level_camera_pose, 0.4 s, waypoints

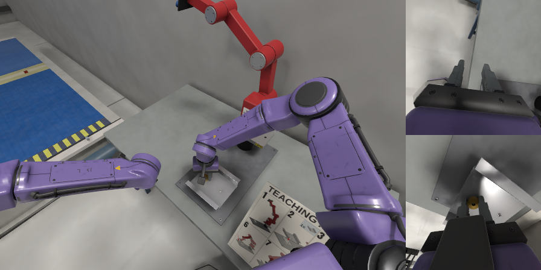R 10 678 373, 0 100 0, 100 0 2, 25. L -212 582 328, -28 86 43, 65 -16 74, 42. Base. Head -18 48. Camera 748, 0 74 67, 100 0 0
R503669343500600500600500502025 L447646332472586543565484574042 B500500500 E500500

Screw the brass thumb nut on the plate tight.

R503669343500600500585500447000 E501500
